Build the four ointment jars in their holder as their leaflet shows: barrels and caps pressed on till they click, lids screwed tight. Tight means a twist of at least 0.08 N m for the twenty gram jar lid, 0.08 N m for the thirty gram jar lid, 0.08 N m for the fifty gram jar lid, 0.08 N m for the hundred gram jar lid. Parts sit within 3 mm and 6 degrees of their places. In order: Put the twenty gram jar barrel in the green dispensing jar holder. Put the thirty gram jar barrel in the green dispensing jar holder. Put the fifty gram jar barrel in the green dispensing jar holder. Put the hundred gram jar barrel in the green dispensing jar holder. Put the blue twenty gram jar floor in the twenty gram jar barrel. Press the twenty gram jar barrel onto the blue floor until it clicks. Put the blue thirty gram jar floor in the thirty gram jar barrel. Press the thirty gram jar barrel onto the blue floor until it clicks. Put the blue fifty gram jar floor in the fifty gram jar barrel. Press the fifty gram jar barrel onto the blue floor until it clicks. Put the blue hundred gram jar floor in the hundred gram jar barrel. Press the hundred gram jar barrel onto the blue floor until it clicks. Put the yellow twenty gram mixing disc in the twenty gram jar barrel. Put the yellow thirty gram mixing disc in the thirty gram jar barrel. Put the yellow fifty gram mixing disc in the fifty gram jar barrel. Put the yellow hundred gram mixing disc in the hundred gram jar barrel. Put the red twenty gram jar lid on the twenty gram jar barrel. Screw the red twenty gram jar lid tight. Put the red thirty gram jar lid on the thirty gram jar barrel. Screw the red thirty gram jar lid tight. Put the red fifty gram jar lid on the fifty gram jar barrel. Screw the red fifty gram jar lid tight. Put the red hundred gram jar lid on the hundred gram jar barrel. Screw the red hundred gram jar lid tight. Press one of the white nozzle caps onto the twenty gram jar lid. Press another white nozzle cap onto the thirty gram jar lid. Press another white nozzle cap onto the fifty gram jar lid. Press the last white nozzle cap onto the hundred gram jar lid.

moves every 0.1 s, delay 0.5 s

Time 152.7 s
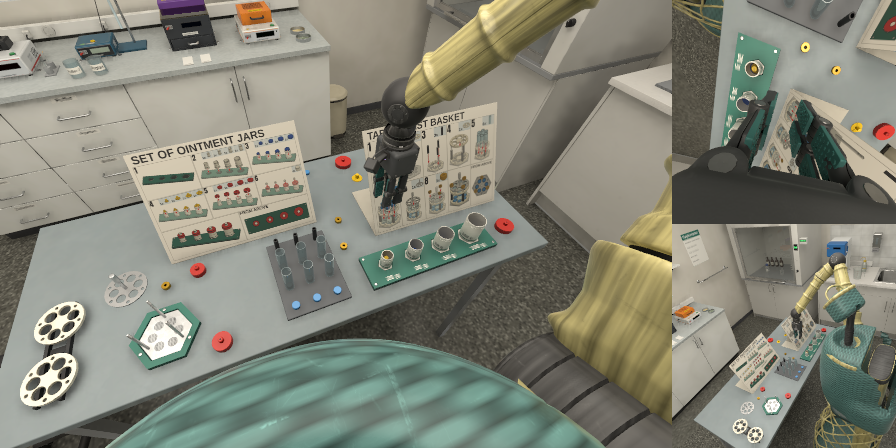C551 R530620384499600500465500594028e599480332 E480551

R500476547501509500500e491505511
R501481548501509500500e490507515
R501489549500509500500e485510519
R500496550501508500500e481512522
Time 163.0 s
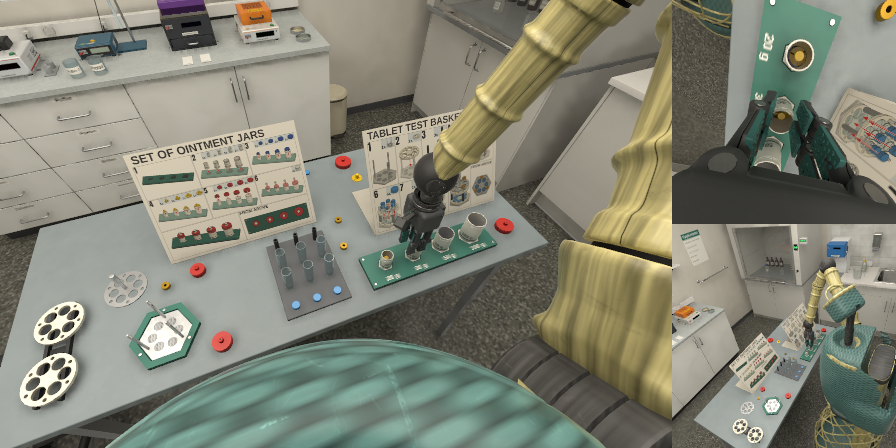C551 R548656364500600500468500595028e587486346 E480551

R496477508500502500500e523493482
R494468514500503500500e527492477
R492462520500504500500e527492476
R489459526500504500500e523494480
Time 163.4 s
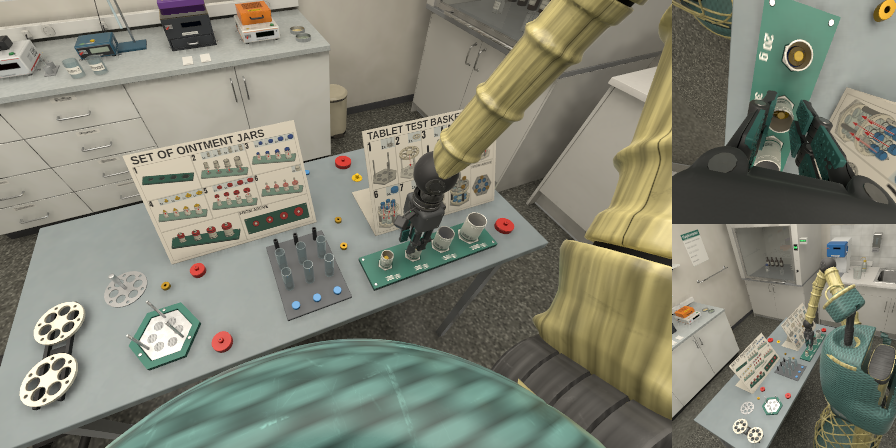C551 R548654364500600500468500595028e588485344 E480551

R487459530500505500500e516495484
R486460533500505500500e509497489
R485461535500505499500e504498494
R485462537500506500500e499498498
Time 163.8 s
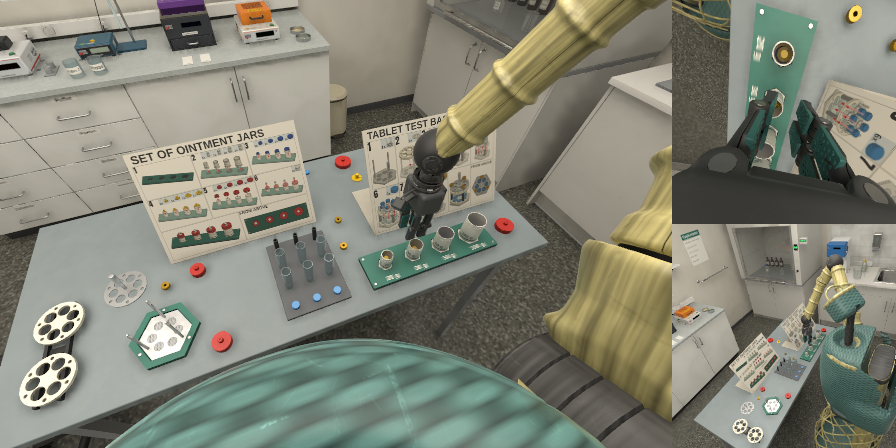C551 R545641370500600500472500596028e599482335 E480551

R485464538500506500500e494498502
R484465539500506500500
R483468541500506500500
R482471542500506500500
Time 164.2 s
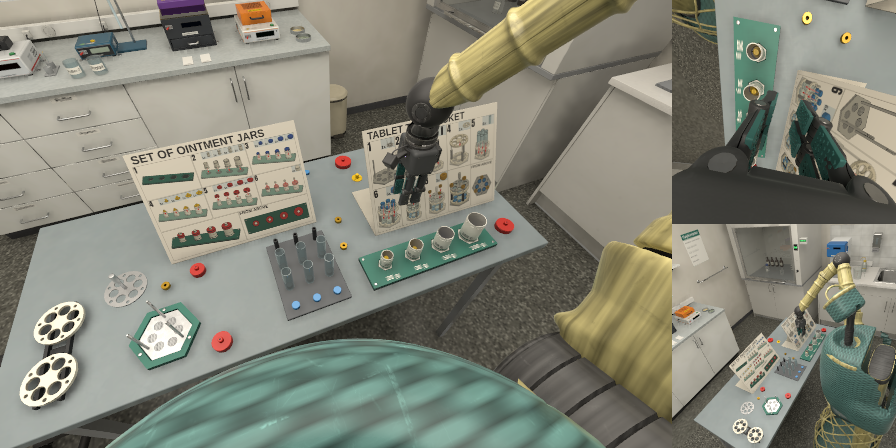C551 R539621386500600500481500598028e604480329 E480551

R481475544500506500500
R481482546501506500500e478507520
R481489547501506500500e475510524
R482501546501506500500e472514527
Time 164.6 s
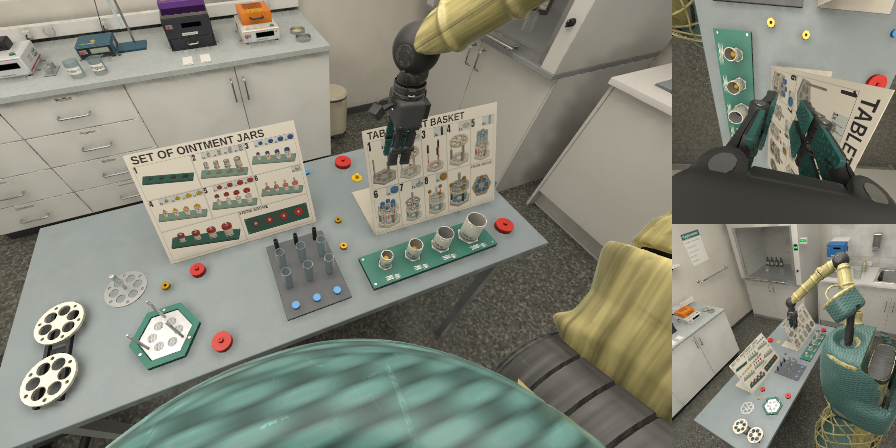C551 R532606404500600500490500599028e600479331 E480551

R482512543501506500500e471518529
R483525537501506500500e472522530
R486535531501506500500
R489543524501506500500
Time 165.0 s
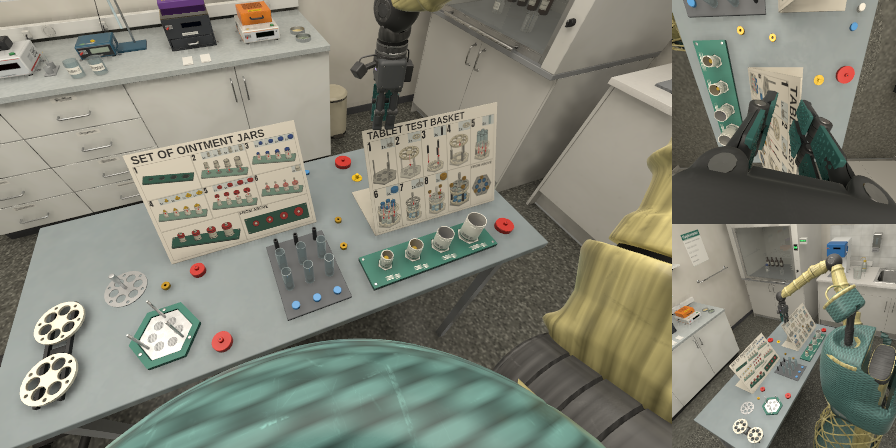C551 R525599422500600499498501600028e590482340 E480551

R491549517501505500500
R493552512501505500500
R495554508501506500500
R496554505501505500500e487528520
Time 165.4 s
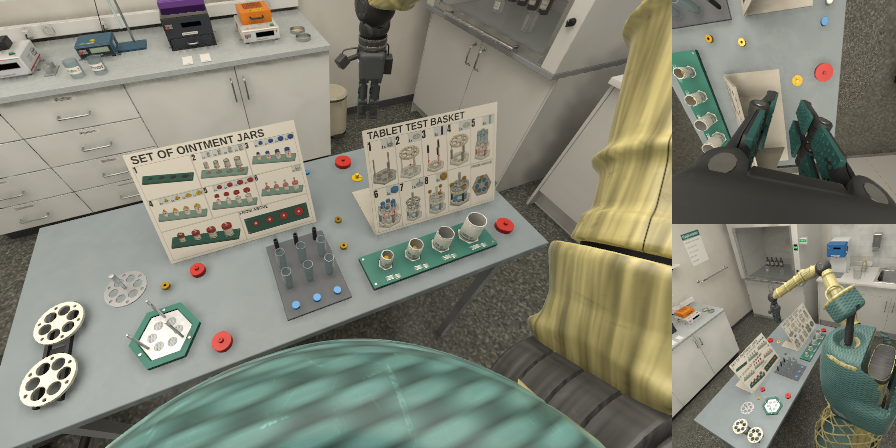C551 R518608439500600499507501600028e577491353 E480551

R497554504501505500500e489530519
R498552503501505501500
R498548502501504501500
R498538500501502500500
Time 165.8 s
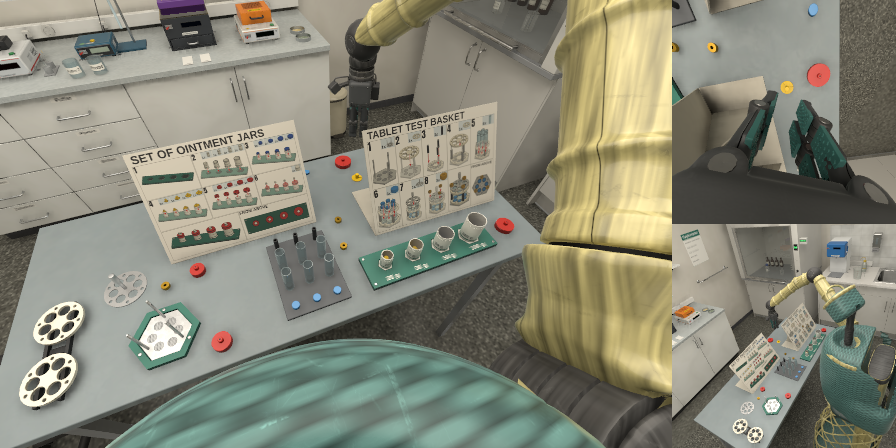C551 R514631445500600499516501599028e568503364 E480551

R499529499501502500500
R500518499
R501509499
R501503499
